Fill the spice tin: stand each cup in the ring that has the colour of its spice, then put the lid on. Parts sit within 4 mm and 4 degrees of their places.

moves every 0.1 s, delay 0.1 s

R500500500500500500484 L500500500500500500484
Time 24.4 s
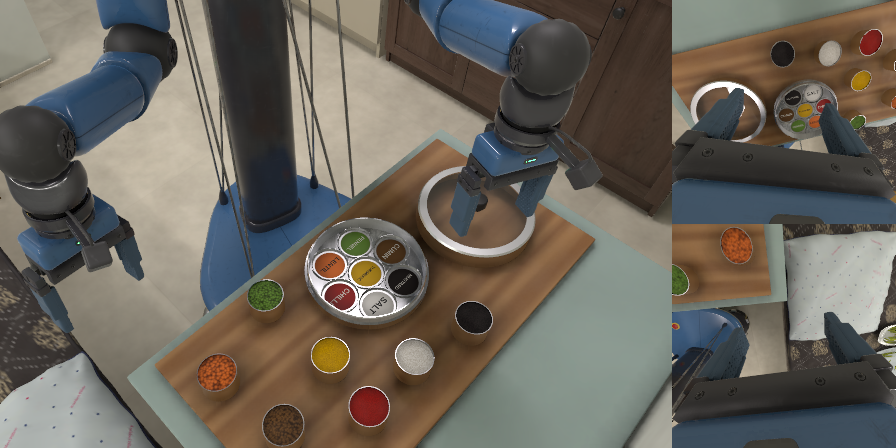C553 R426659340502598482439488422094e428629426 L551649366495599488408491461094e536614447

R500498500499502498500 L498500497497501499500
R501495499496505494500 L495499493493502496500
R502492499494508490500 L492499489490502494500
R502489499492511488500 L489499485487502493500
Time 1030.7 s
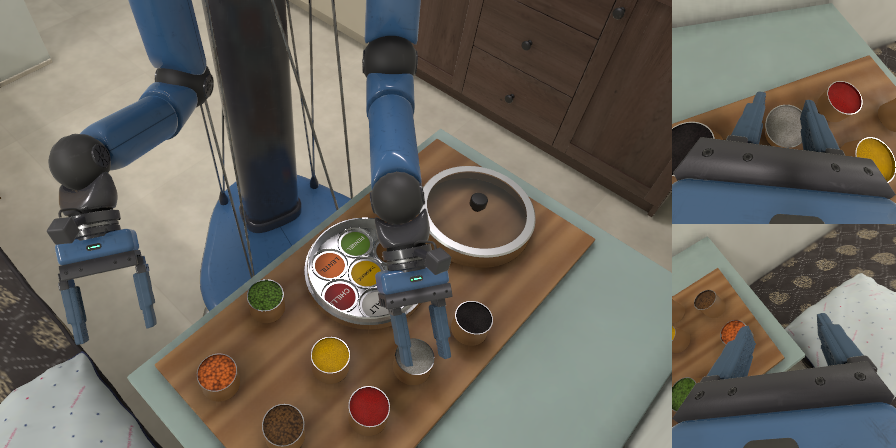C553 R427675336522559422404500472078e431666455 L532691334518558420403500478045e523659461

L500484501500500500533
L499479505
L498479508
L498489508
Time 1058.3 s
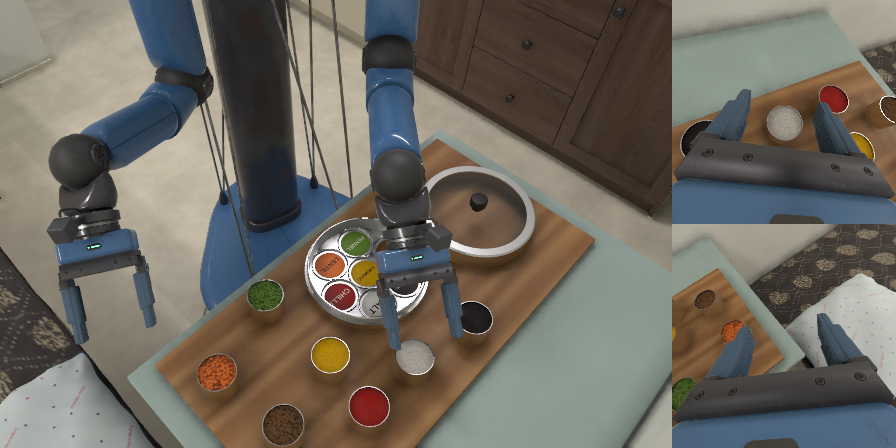C553 R427675336522559422404500472078e431666455 L531683338518558420402500478078e523660464

hold
hold
L501506498
L501512495
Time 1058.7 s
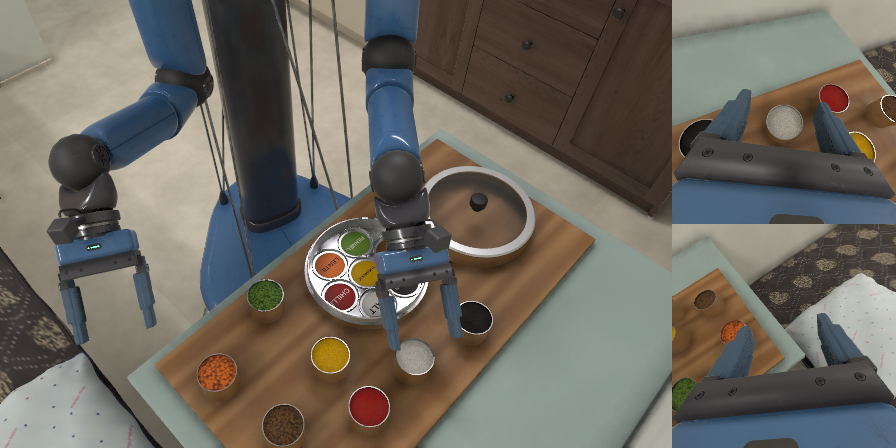C553 R427675336522559422404500472078e431666455 L531684338518558420402500478078e523660464

L501514494
L501512494
L501509496
L501506497499500500467
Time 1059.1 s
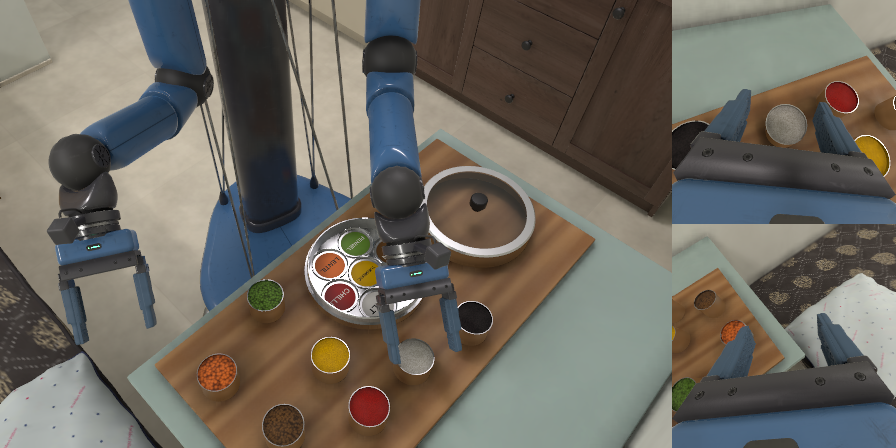C553 R427675336522559422404500472078e431666455 L532690335518558421402500478078e523659462

hold
L500501500
L500501500
hold
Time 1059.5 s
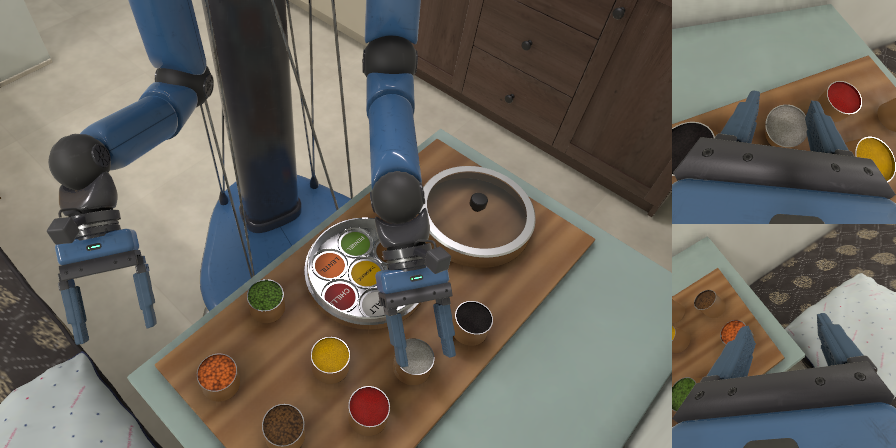C553 R427675336522559422404500472078e431666455 L532691335518557420402500478051e523659461

hold
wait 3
L500492500
L499484501500500500533
L499478504
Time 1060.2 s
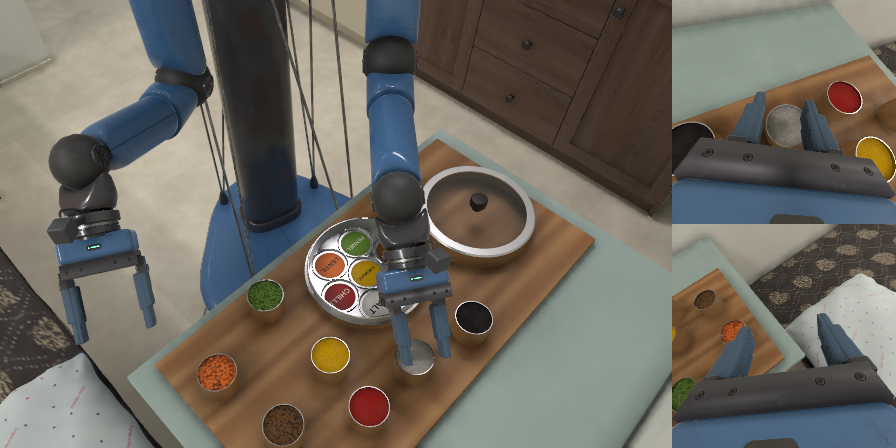C553 R427675336522559422404500472078e431666455 L532691335518557420402500478045e523659461

L499478507
L499489508
L498501506
L499504503
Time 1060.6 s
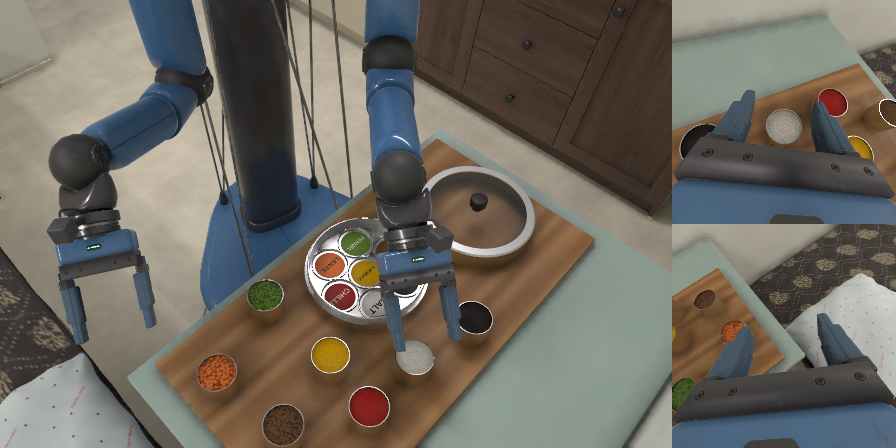C553 R427675336522559422404500472078e431666455 L531682337518557420402500478076e523660463

L500502501
hold
hold
L501506497
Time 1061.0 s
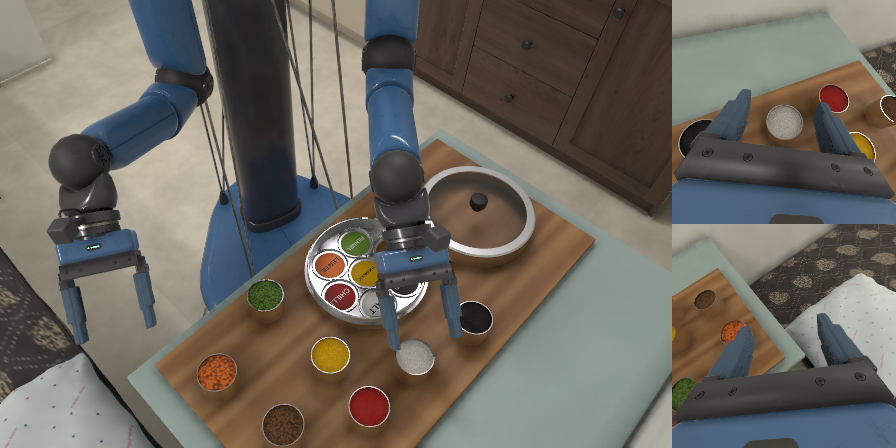C553 R427675336522559422404500472078e431666455 L531683338518557420402500478078e523660464

L501512495
L501514494
L501513494
L501509496
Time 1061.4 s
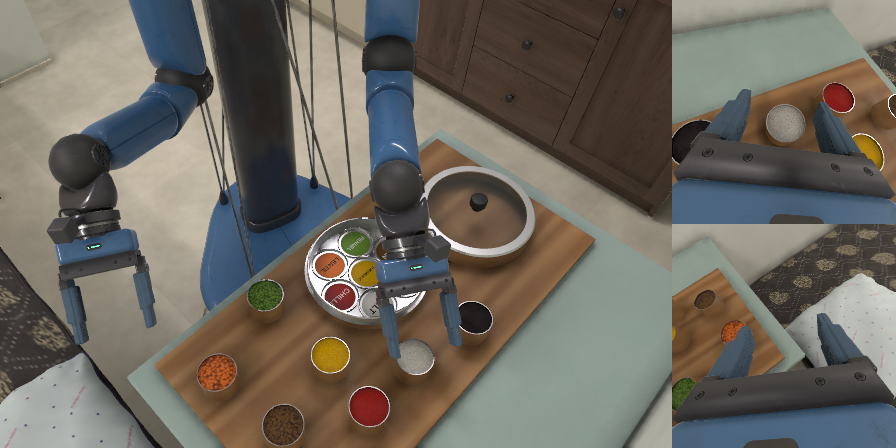C553 R427675336522559422404500472078e431666455 L532688336518557420402500478078e523659463

L501505498500500500467
L500503499
L500502499
hold
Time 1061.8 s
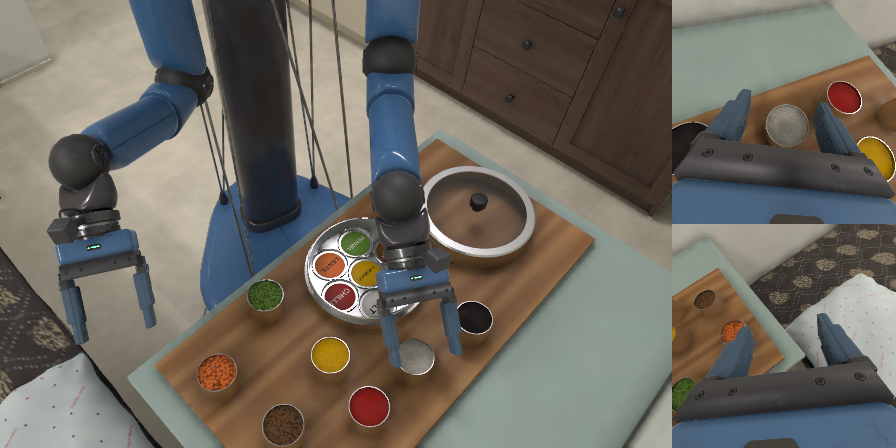C553 R427675336522559422404500472078e431666455 L532691335518557420402500478074e523659462

hold
hold
hold
hold
L500492500
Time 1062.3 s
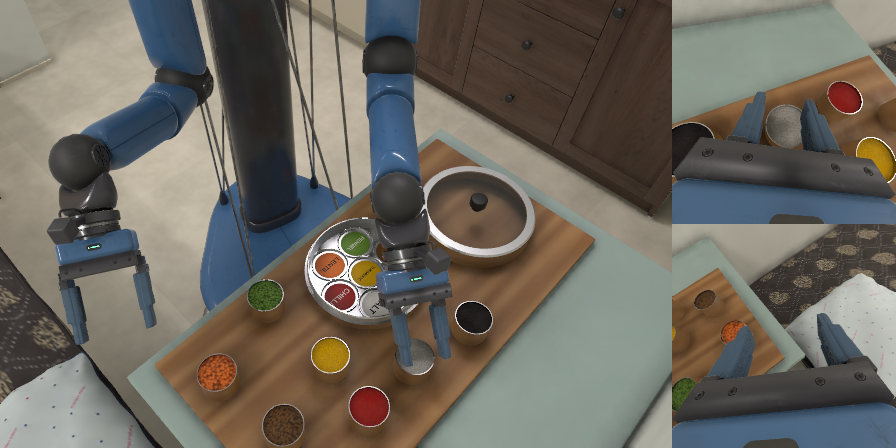C553 R427675336522559422404500472078e431666455 L532691334518557420402500478045e523659461

L499484501500500500533
L499478504
L499479508
L499489508
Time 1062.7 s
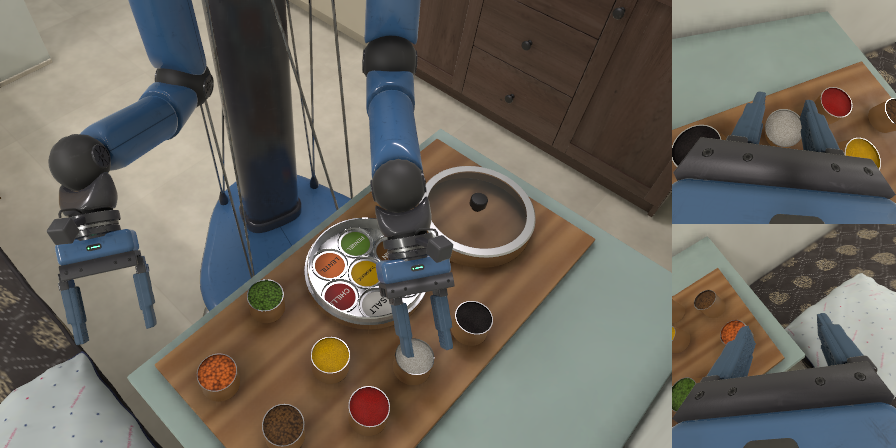C553 R427675336522559422404500472078e431666455 L532684336518557420402500478045e523659462

L498501506
L499504503
L500502501
hold
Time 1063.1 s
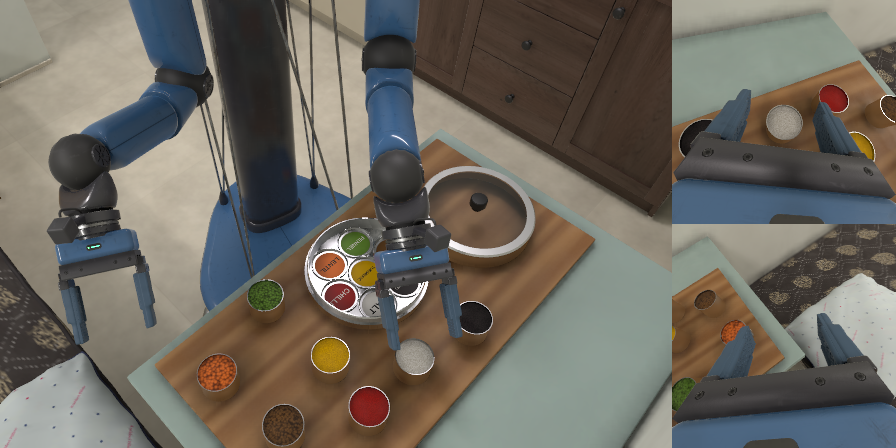C553 R427675336522559422404500472078e431666455 L531683338518557420402500478078e523660464

hold
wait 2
L501506497
L501512494
L501514494
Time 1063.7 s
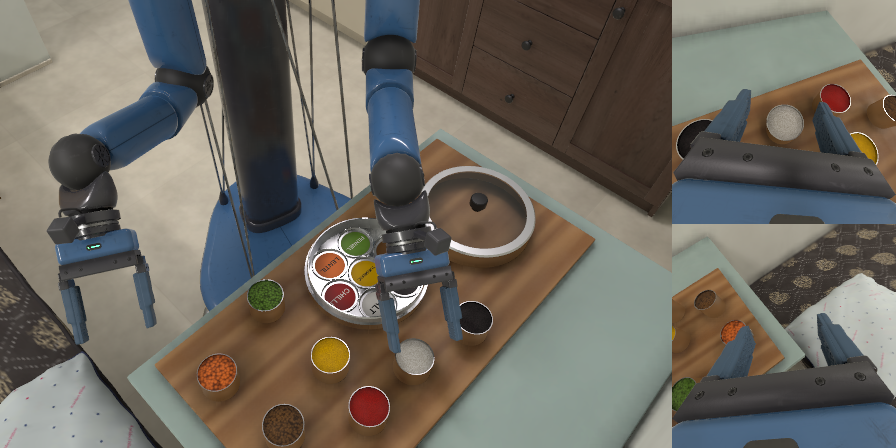C553 R427675336522559422404500472078e431666455 L531685337518557420402500478078e523660464

L501512495
L501509496
L500506497500500500467
L500503498
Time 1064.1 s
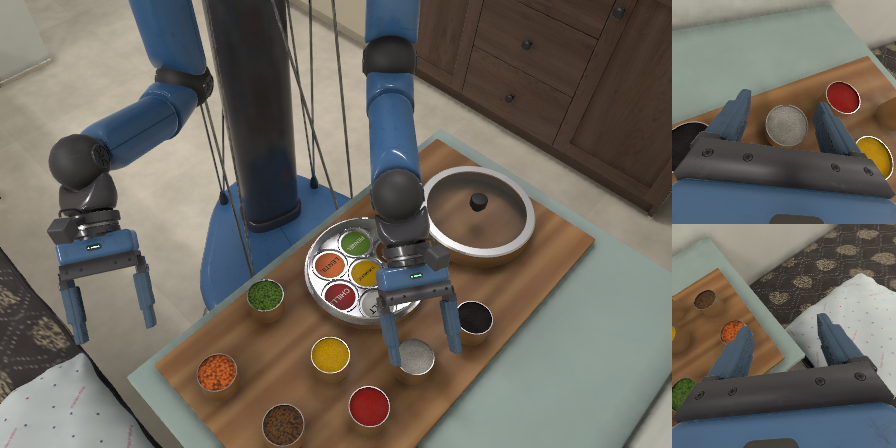C553 R427675336522559422404500472078e431666455 L532690335518557420402500478078e523659462

L500502499
hold
hold
hold
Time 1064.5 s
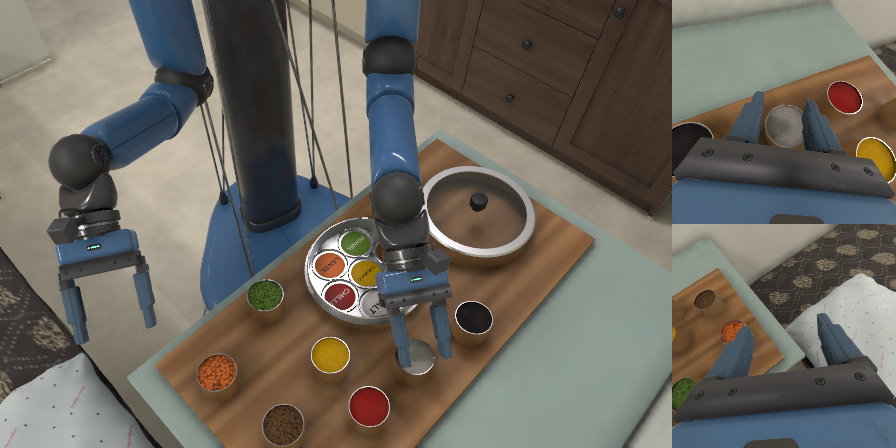C553 R427675336522559422404500472078e431666455 L532691334518557420402500478045e523659461

hold
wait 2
L500492500
L500484501500500500533
L499478504
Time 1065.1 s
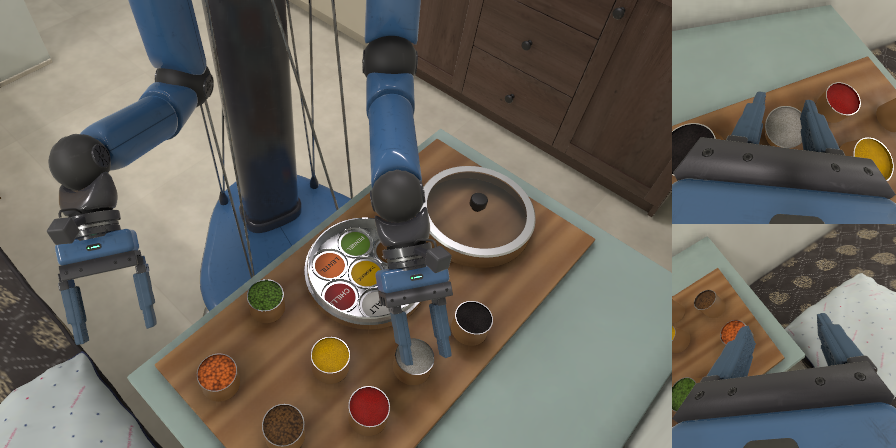C553 R427675336522559422404500472078e431666455 L532689334518557420402500478045e523659461

L498478508
L498489508
L499501506
L500504503
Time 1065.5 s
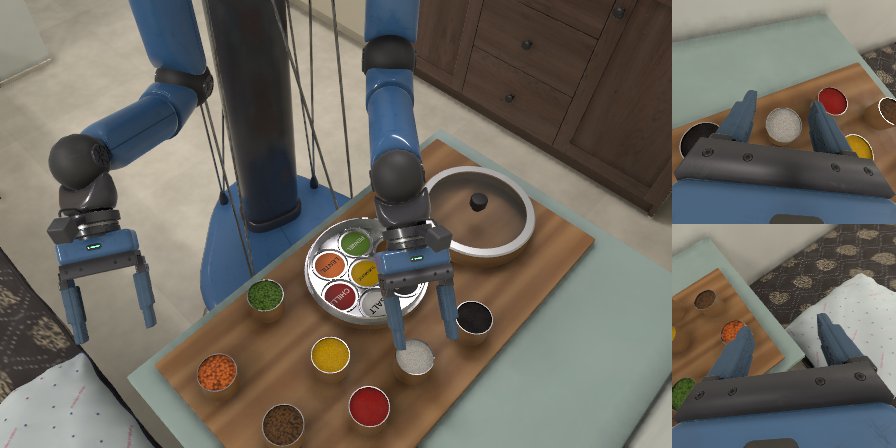C553 R427675336522559422404500472078e431666455 L531683337518557420402500478072e523659463

L500502501
hold
hold
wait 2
L501506497
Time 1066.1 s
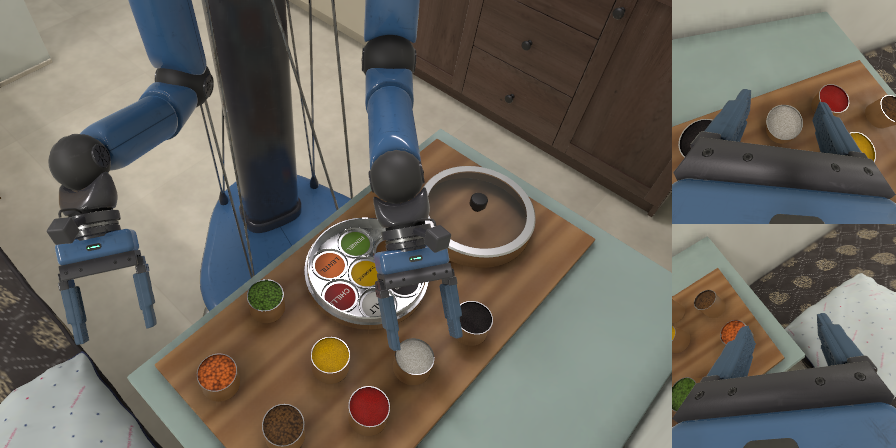C553 R427675336522559422404500472078e431666455 L531683338518557420402500478078e523660464

L501512495
L502514494
L501512494
L501509496
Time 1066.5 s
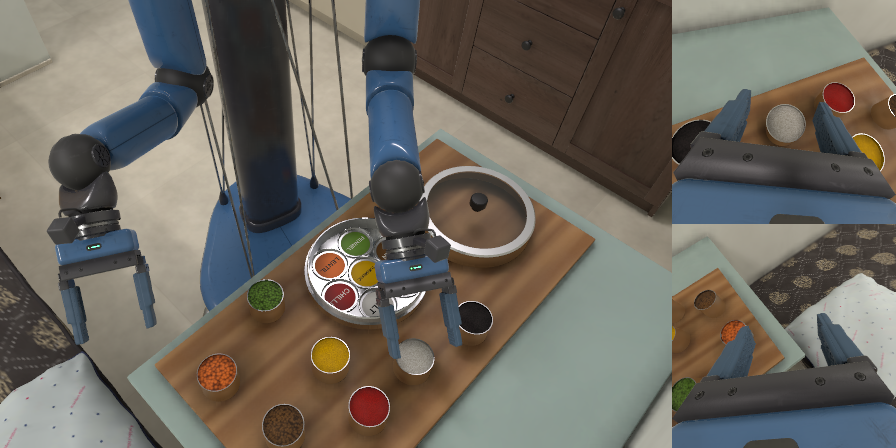C553 R427675336522559422404500472078e431666455 L532688336518557420402500478078e523659463

L500506498500500500467
L500504499
hold
hold
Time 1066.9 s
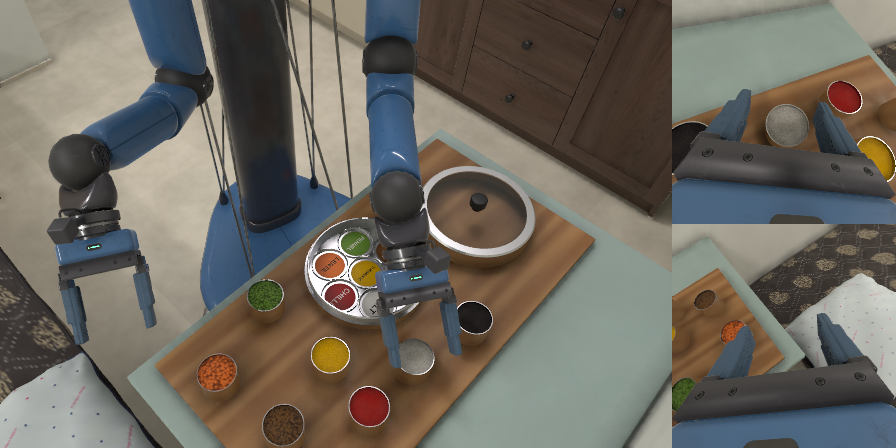C553 R427675336522559422404500472078e431666455 L532691335518558420402500478078e523659461

L500500500
hold
hold
hold
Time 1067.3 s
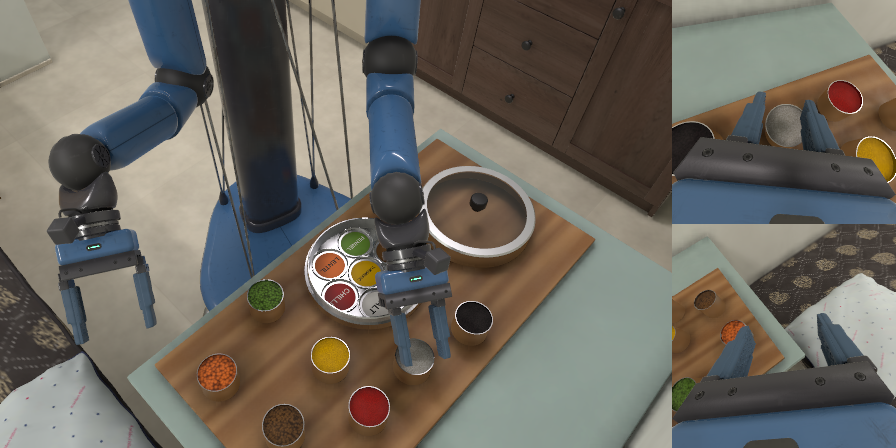C553 R427675336522559422404500472078e431666455 L532691335518558420402500478045e523659461

hold
L500492500
L500484501500500500533
L499478504
L498478507
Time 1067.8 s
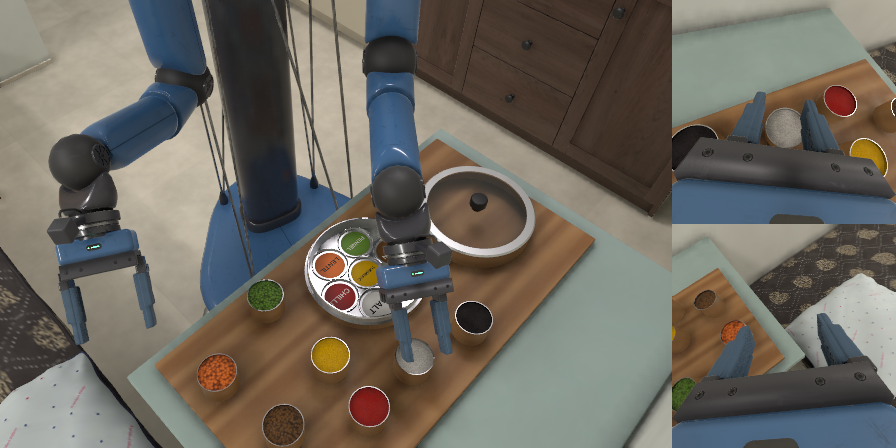C553 R427675336522559422404500472078e431666455 L532687335518557420402500478045e523659461

L498489508
L499501507
L500504503
hold
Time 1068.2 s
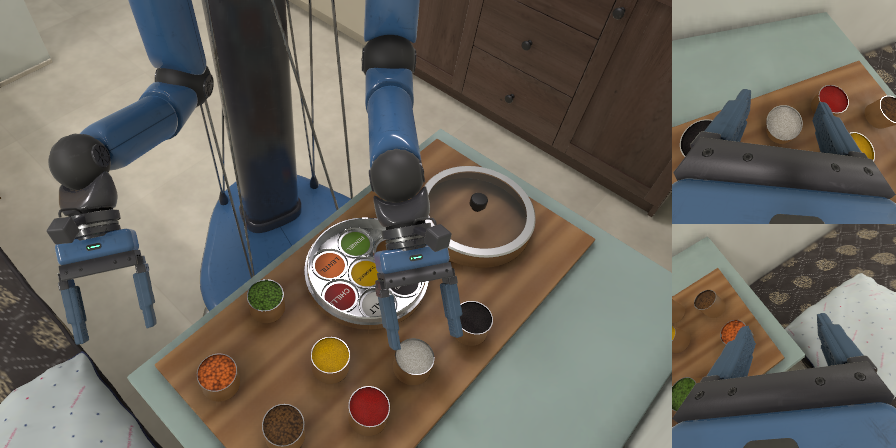C553 R427675336522559422404500472078e431666455 L531683338518558420402500478078e523660464

hold
L500500501
L500501500
L501506498
L501512495
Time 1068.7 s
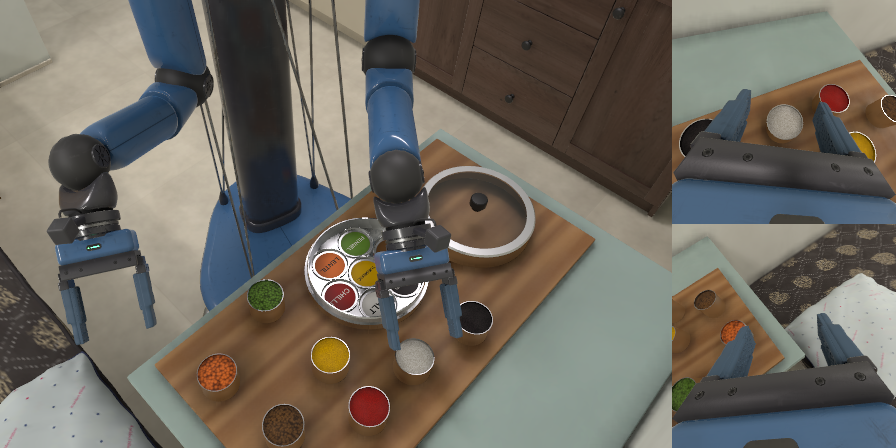C553 R427675336522559422404500472078e431666455 L531684338518558420402500478078e523660464

L501514494
L501512494
L501508496
L500506497500500501467
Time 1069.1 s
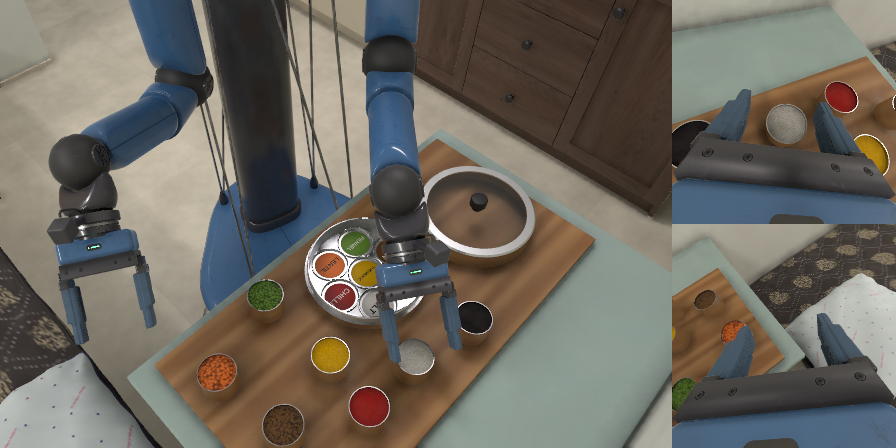C553 R427675336522559422404500472078e431666455 L532689335518558420402500478078e523659462

L500504499
L500502500500500500500
hold
L500500500
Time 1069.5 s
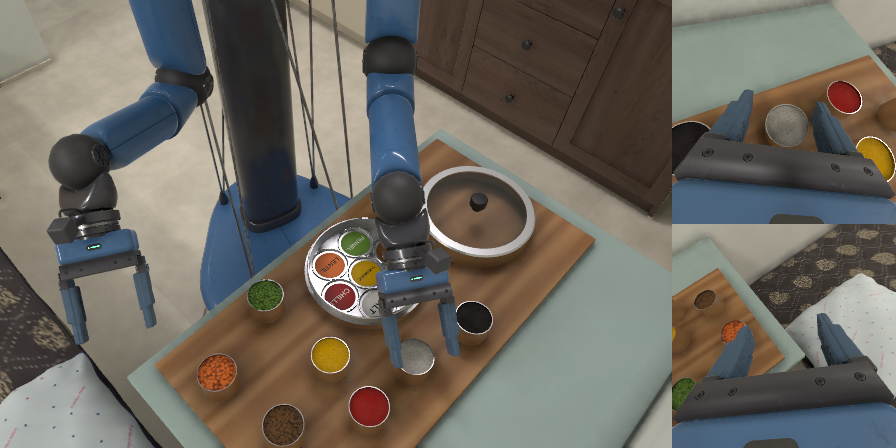C553 R427675336522559422404500472078e431666455 L532691335518558420402500478066e523659461

hold
hold
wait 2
L500492500
L500484501500500500533
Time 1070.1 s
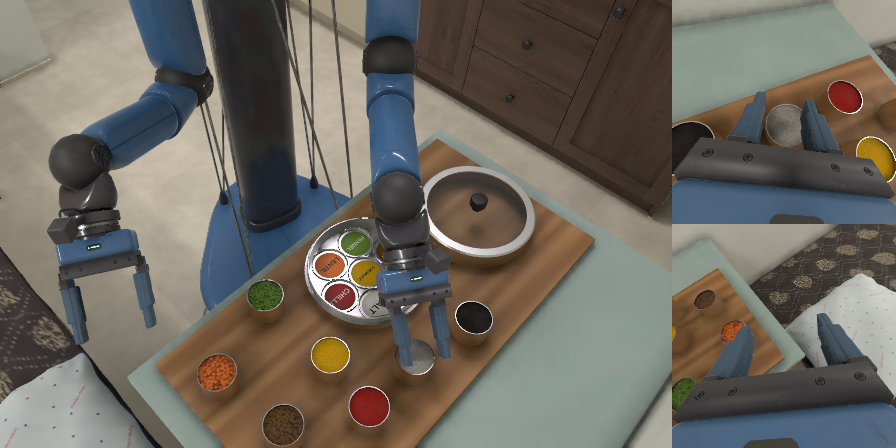C553 R427675336522559422404500472078e431666455 L532691335518558420402500478045e523659461

L499478504
L498478507
L498489508
L499501506
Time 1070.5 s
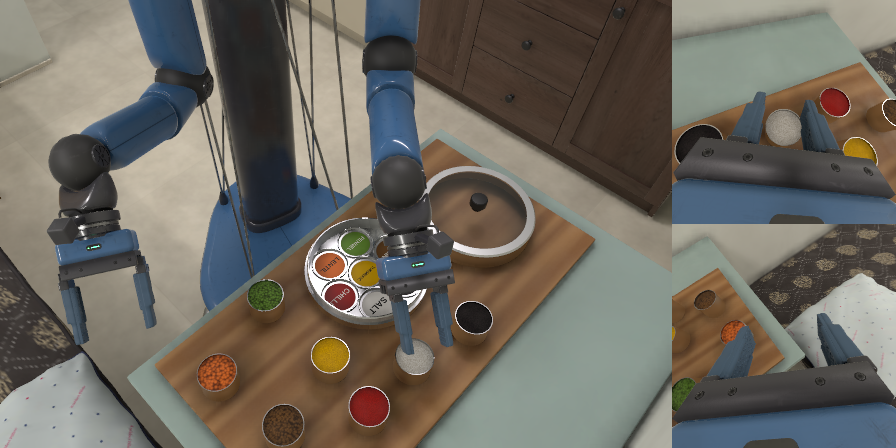C553 R427675336522559422404500472078e431666455 L532683336518558420402500478047e523659462

L500504503
L500502501
hold
hold
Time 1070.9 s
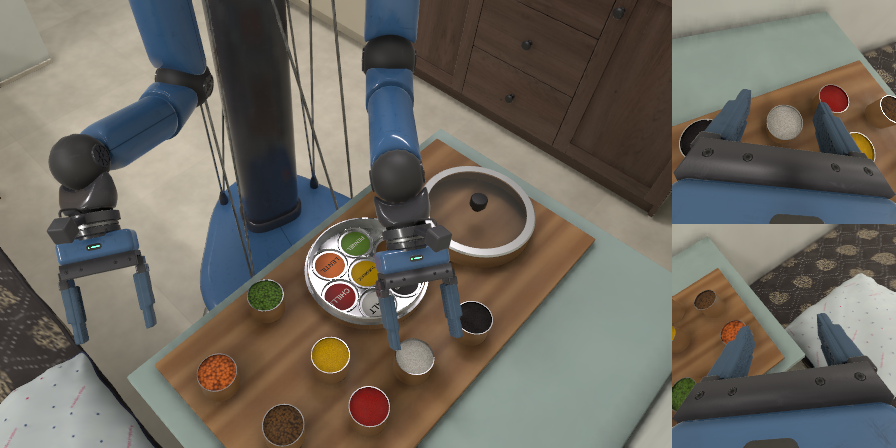C553 R427675336522559422404500472078e431666455 L531683338518558420402500478078e523660464

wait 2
L501506497
L501513495
L501514494
L501512494
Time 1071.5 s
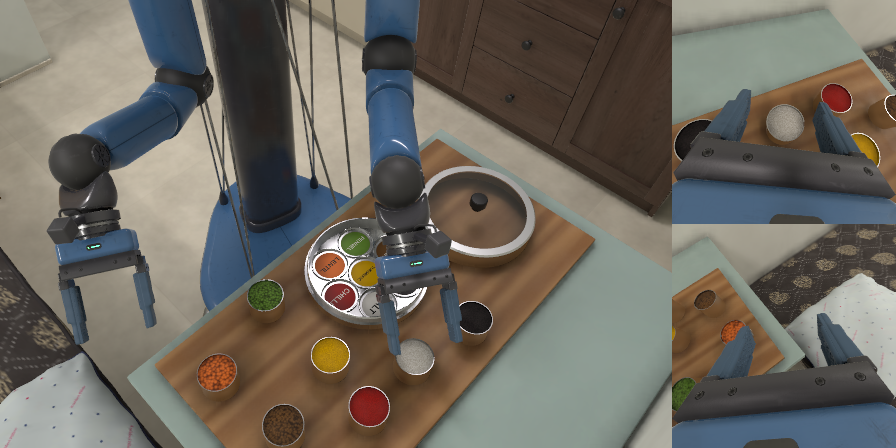C553 R427675336522559422404500472078e431666455 L531685337518558420402500478078e523659463

L501509496
L501506497500500500467
hold
L500501499
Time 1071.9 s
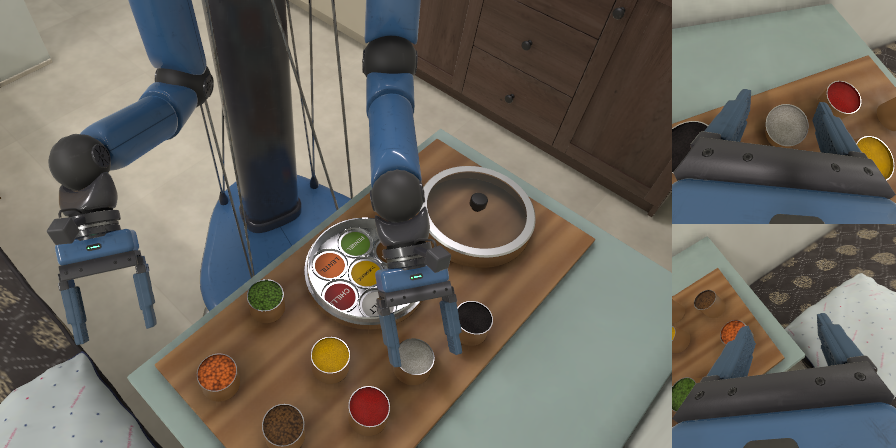C553 R427675336522559422404500472078e431666455 L532691335518558420402500478078e523659461

L500501500
hold
hold
hold
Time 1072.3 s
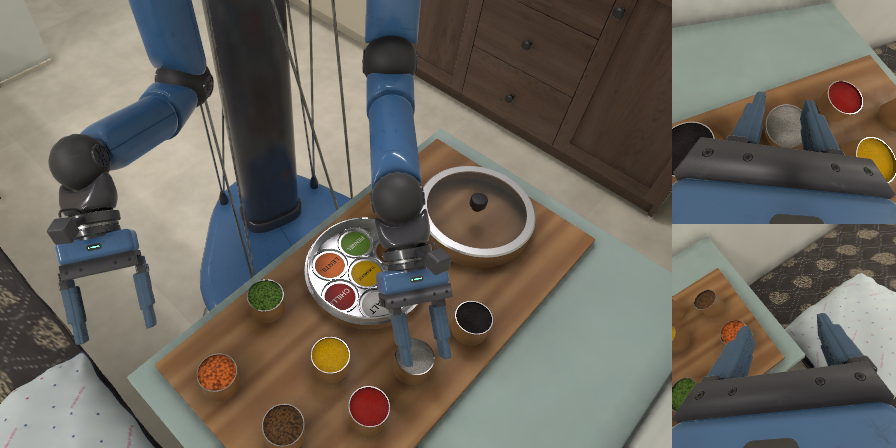C553 R427675336522559422404500472078e431666455 L532691335518558420402500478045e523659461

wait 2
L500492500
L499484501500500500533
L499478504
L499478507
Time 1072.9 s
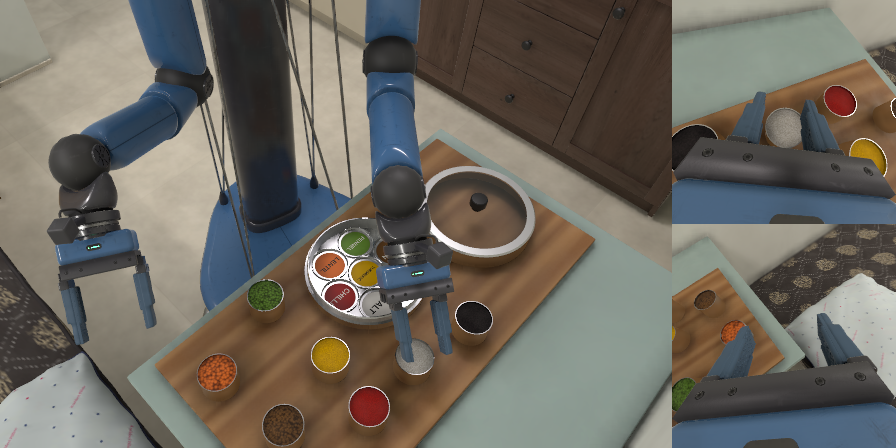C553 R427675336522559422404500472078e431666455 L532687335518558420402500478045e523659461

L499489508
L498501507
L499504503
hold
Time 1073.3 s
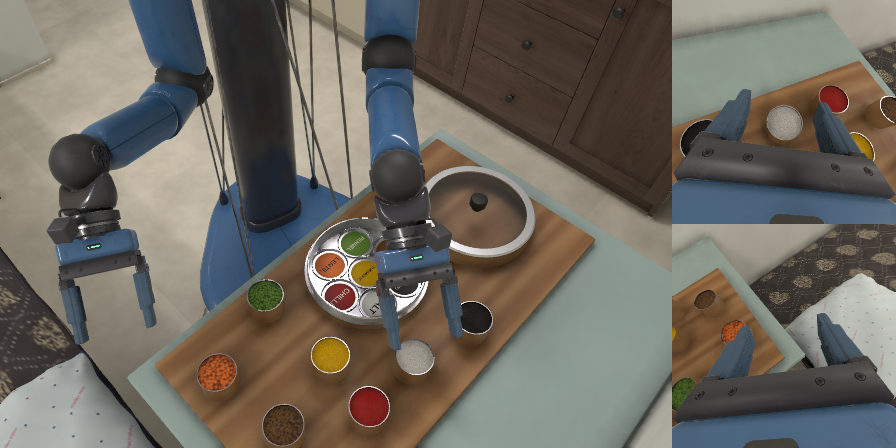C553 R427675336522559422404500472078e431666455 L531683338518558420402500478078e523660464

hold
hold
L501506498
L501513495
L501514494
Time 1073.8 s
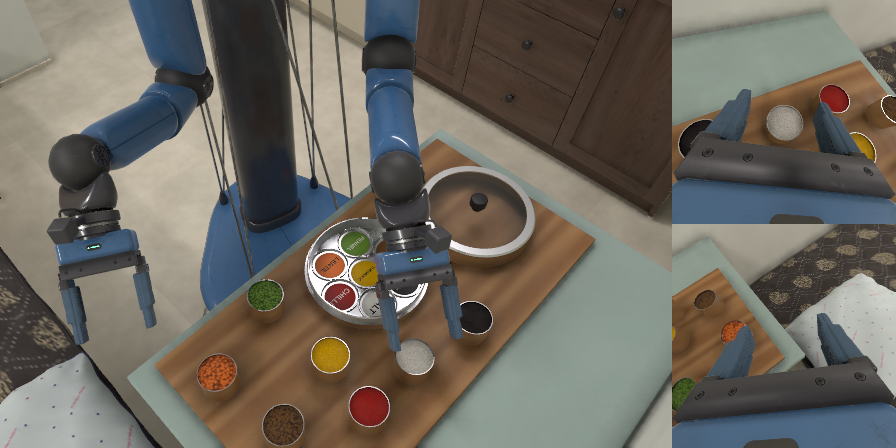C553 R427675336522559422404500472078e431666455 L531685337518558420402500478078e523660464

L501512495
L501509496
L500506497500500500467
L500503499
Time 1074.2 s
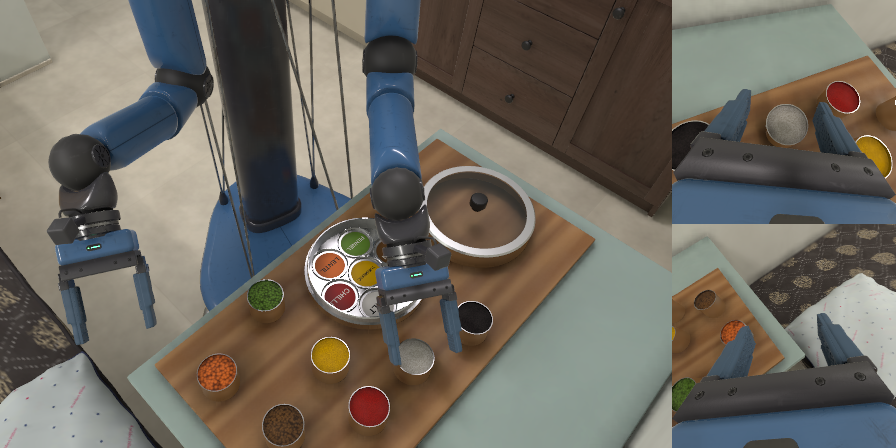C553 R427675336522559422404500472078e431666455 L532690335518558420402500478078e523659462

L500502500
hold
hold
hold
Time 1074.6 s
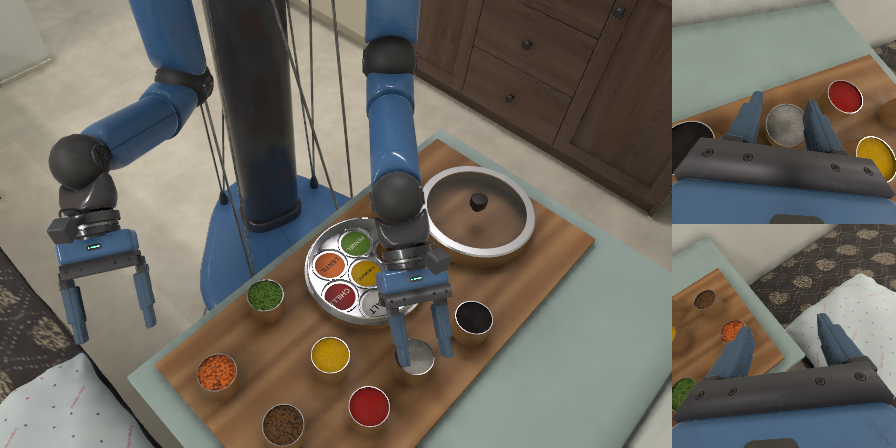C553 R427675336522559422404500472078e431666455 L532691335518558421402500478045e523659461

hold
hold
L500492500
L500484501500500500533
L499478504
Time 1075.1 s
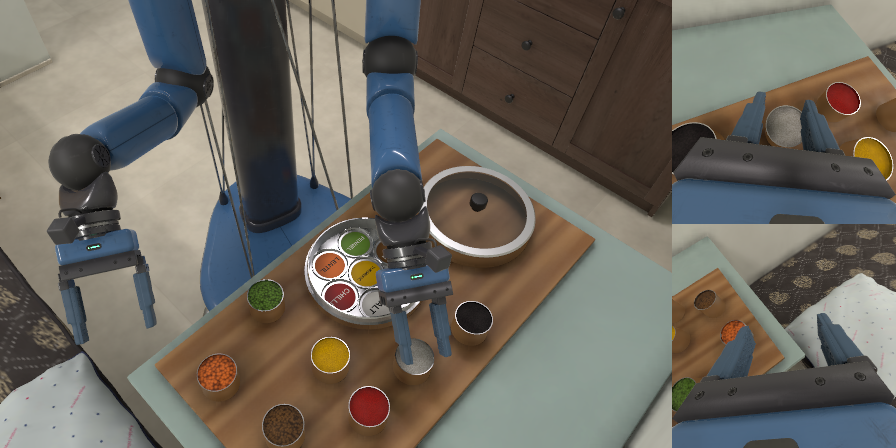C553 R427675336522559422404500472078e431666455 L532689335518558420402500478045e523659461

L498478507
L498489507
L499501506
L500504504
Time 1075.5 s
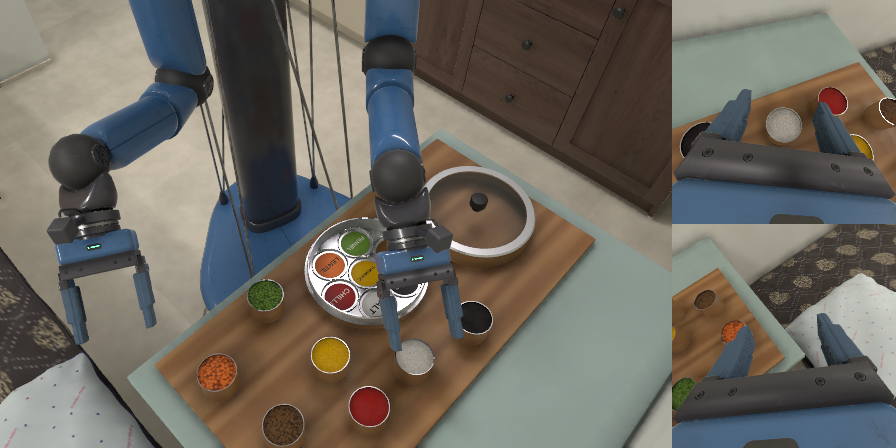C553 R427675336522559422404500472078e431666455 L531683337518558421402500478078e523659463

L500502501
hold
hold
L501506498
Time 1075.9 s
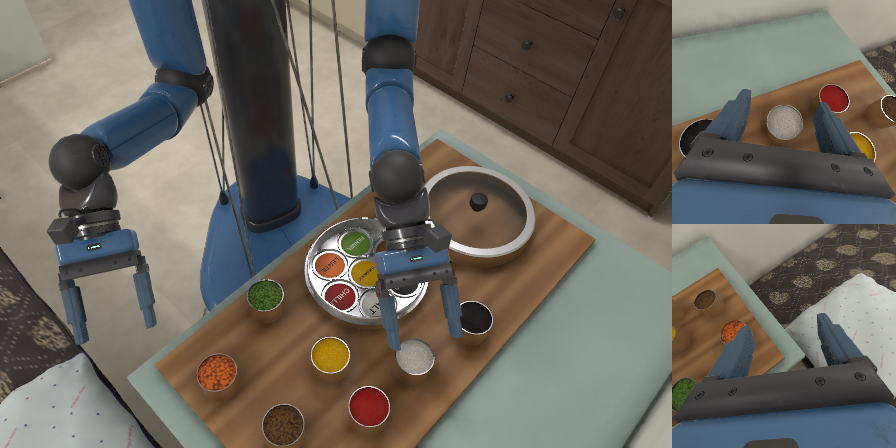C553 R427675336522559422404500472078e431666455 L531683338518558420402500478078e523660464

L501512495
L501514493
L501513494
L501509496
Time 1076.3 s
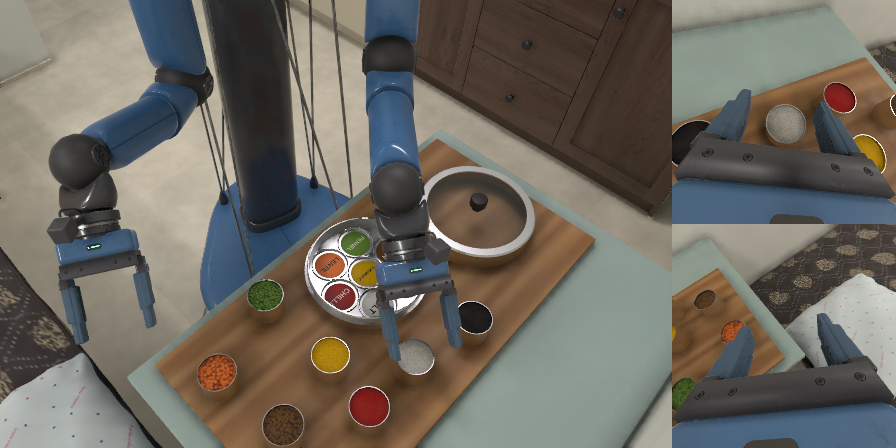C553 R427675336522559422404500472078e431666455 L532689336518558421402500478078e523659462

L500506498500500500467
L500503499
L500502499
hold
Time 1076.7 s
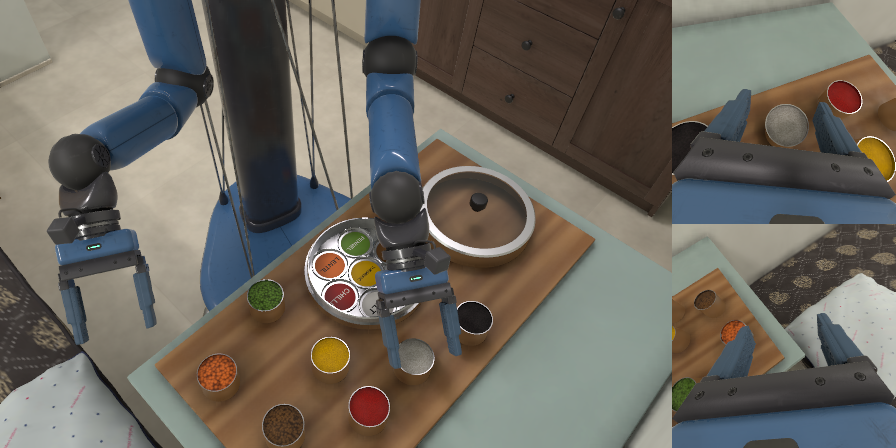C553 R427675336522559422404500472078e431666455 L532691335518558421402500478078e523659461

hold
hold
hold
hold
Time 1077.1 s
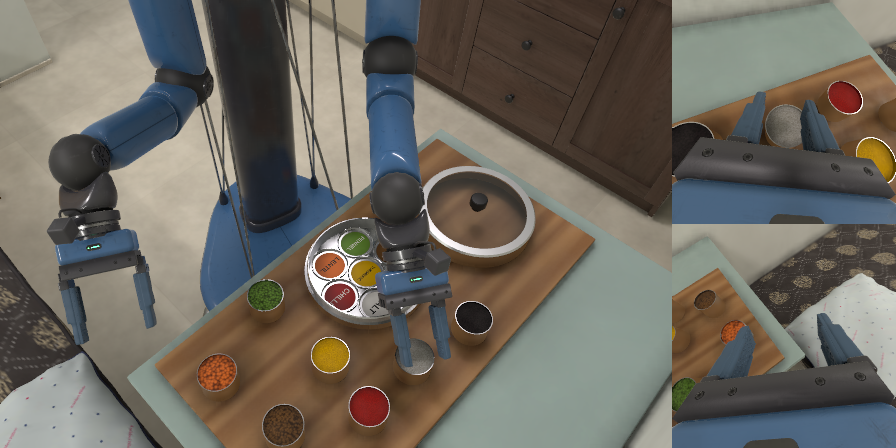C553 R427675336522559422404500472078e431666455 L532691334518558421402500478045e523659461

hold
L500492500
L500484501500500500533
L499478504
L499478508
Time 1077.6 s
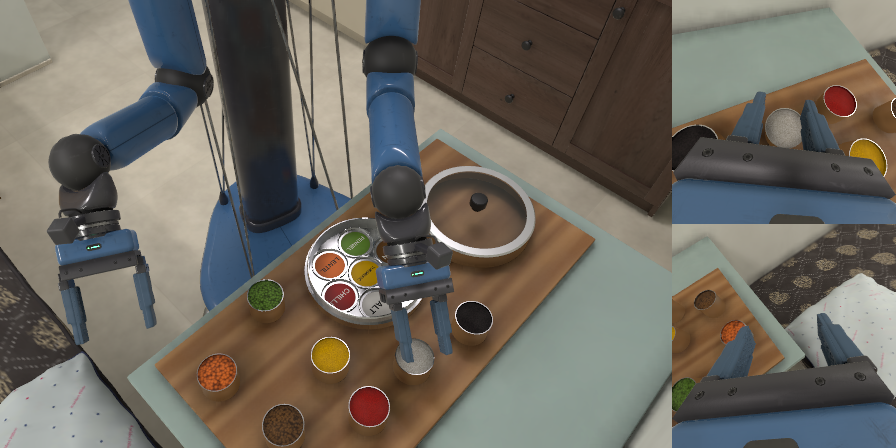C553 R427675336522559422404500472078e431666455 L532687335518558421402500478045e523659461

L499489508
L499501506
L499504503
hold
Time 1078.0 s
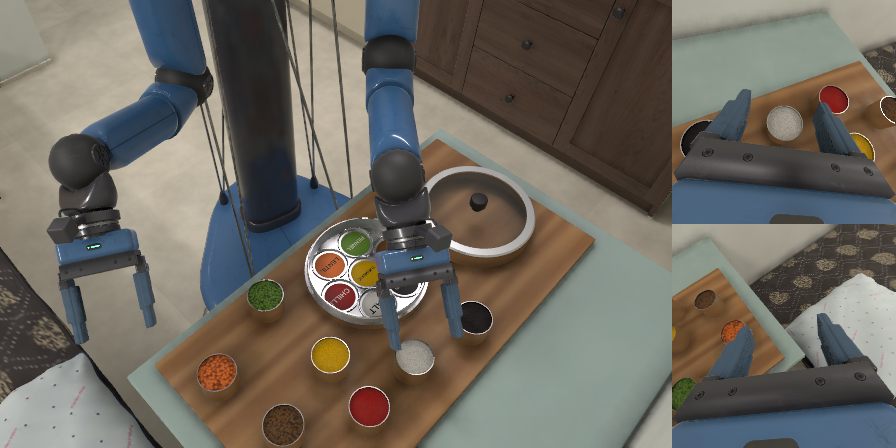C553 R427675336522559422404500472078e431666455 L531683338518558421402500478078e523660463

hold
hold
L501506498
L501513495
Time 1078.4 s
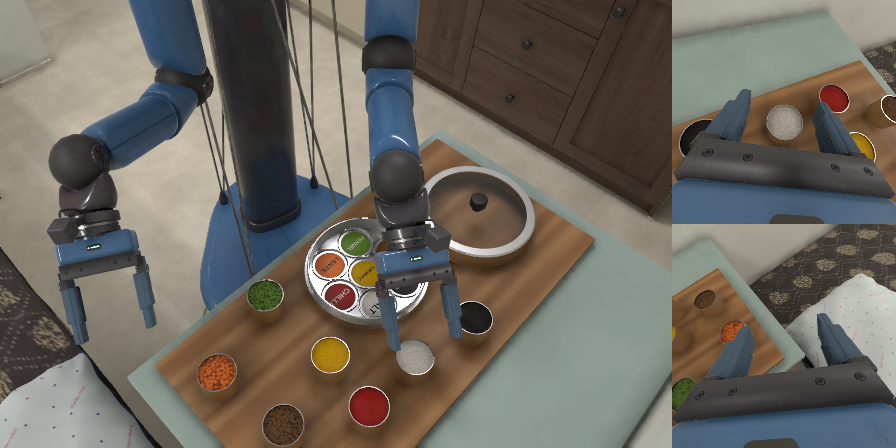C553 R427675336522559422404500472078e431666455 L531684338518558421402500478078e523660464

L501514494
L501512495
L501509496
L501506497499500500467
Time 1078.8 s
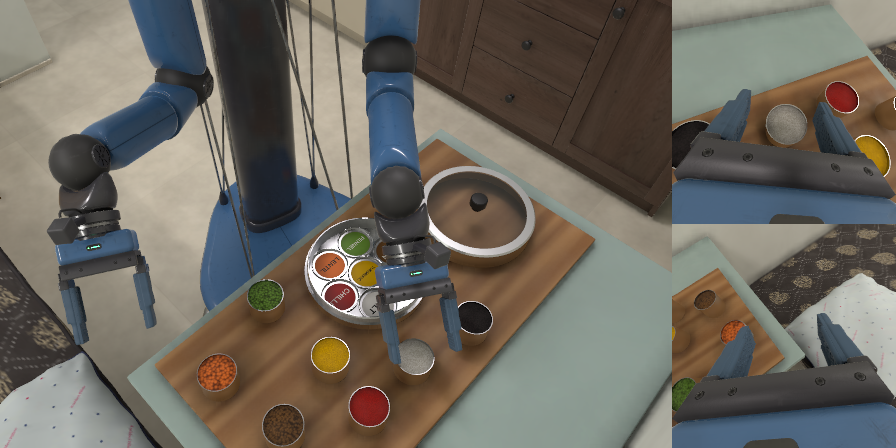C553 R427675336522559422404500472078e431666455 L532690335518558421402500478078e523659462

L500503499
L500502500
hold
hold
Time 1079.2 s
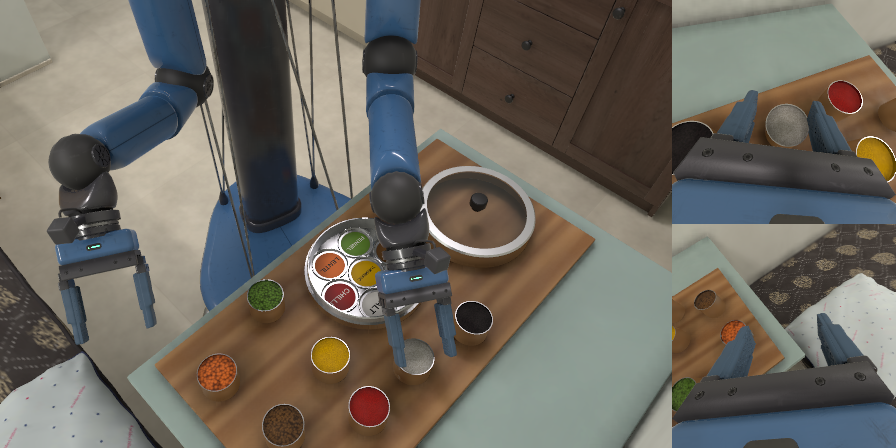C553 R427675336522559422404500472078e431666455 L532691335518557420402500478055e523659462

hold
hold
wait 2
L500492500
L500484501500500500533
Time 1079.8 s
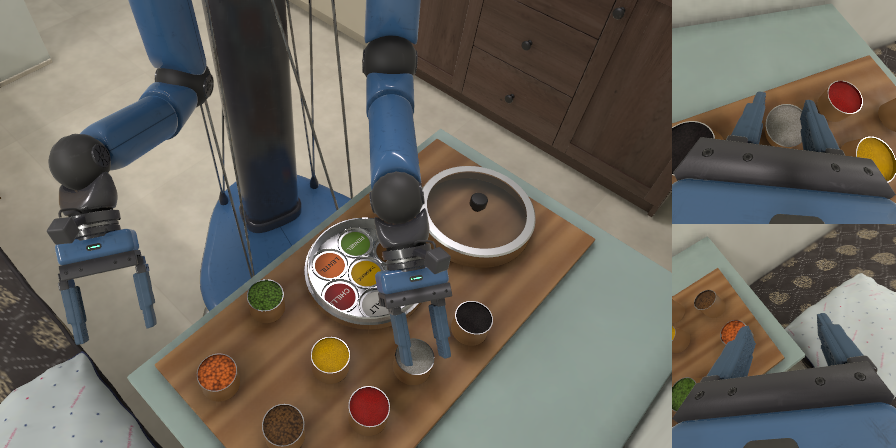C553 R427675336522559422404500472078e431666455 L532691335518557420402500478045e523659462

L499478504
L498478507
L498489507
L499501506
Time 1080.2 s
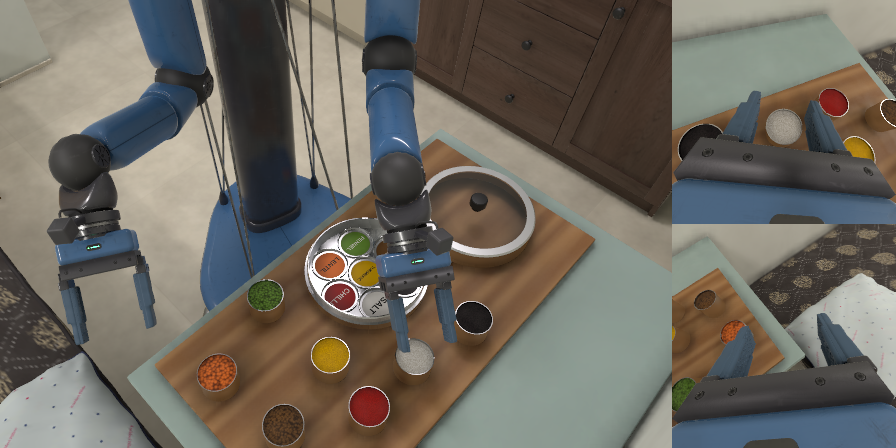C553 R427675336522559422404500472078e431666455 L531682337518557420402500478063e523659463

L500505504
L500502501
hold
hold
L500506498
